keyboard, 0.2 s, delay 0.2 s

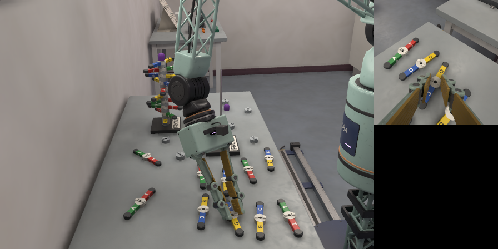R 92 614 808, 30 84 -46, -84 0 -54, 29. Camera 645, -2 41 91, 100 4 0

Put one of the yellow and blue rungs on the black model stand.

> r31 w24 e1 x9
